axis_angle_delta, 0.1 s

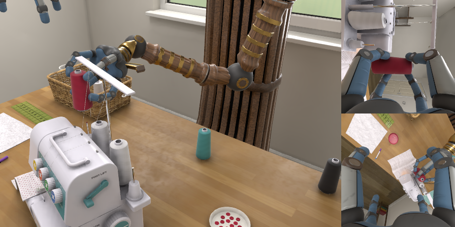R 759 -257 1271, 0 0 -100, 0 100 0, 195, tips 0 -110 179, 109 0 179, 0 109 179, -109 0 179. L 719 -88 1085, 98 19 -10, -7 71 70, 67, tips 0 42 178, 45 1 178, -2 -45 178, -42 0 178. Camera 1208 624 1457, -68 -54 -50, -62 78 0

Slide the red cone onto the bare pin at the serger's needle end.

right position: 0.0 0.1 0.0; rotation: -0.85 -0.53 0.07 0.1
left position: 1.8 3.1 0.0; gripper: 5.2; thumb: 0.0 -0.7 -0.3; index: -1.0 -0.4 -0.3; middle: 0.4 0.9 -0.3; ring: 1.0 0.7 -0.4
